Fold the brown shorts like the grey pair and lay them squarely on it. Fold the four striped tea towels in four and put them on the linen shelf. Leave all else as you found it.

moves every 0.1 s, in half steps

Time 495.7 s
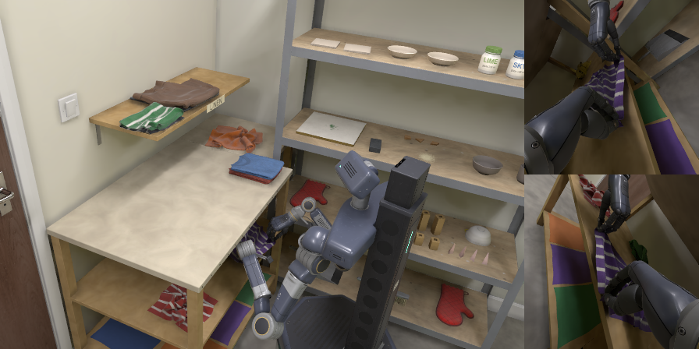C530 R538830665476596513411483457000t515540622i521555625m504555624r487551622l472553609e620835642 L506830622482597519477514404000t514459624i520447626m504447625r487452622l472451609e529817523

B486511512
L501498498502500501500 B475520521
B465527529
B458533536
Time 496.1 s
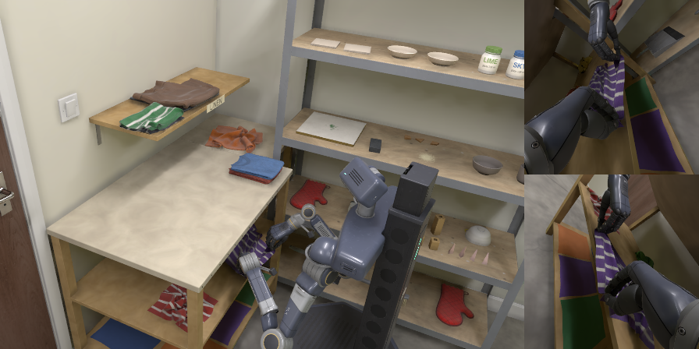C530 R537830645475596511414483451000t515540622i521555625m504555624r487551622l472553609e620835630 L508830599480596518484515402000t514459624i520447626m504447625r487452622l472451609e537817506

B454535539
B454535539
B457533536
B463529532
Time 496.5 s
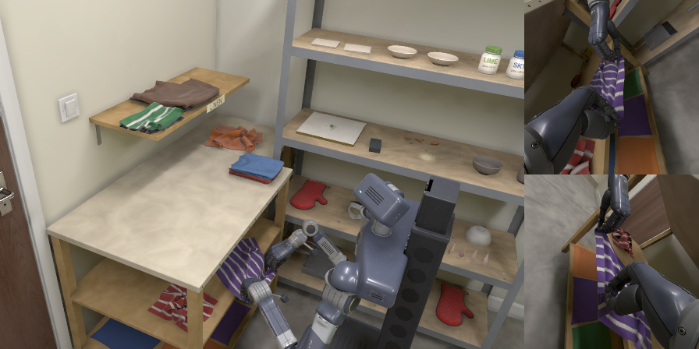C530 R538830611474596508421483441000t515540622i521555625m504555624r487551622l472553609e623835606 L515830563478596516495515401000t514459624i520447626m504447625r487452622l472451609e555818474

B471522525
B482514516
B493505507
hold
